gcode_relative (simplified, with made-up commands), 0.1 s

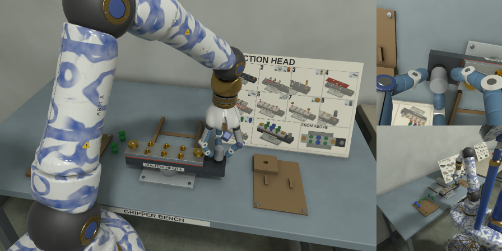R 368 -290 966, 0 0 -100, 51 86 0, 38, tips 0 -27 146, 24 14 146, -23 13 146. Base. Camera -243 -196 1494, 81 -1 -59, 0 -100 1

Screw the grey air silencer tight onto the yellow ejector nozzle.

G91 G1 X0.4 Y-0.1 Z-0.4 A-0.2 B-0.1 C12.0 S37.4
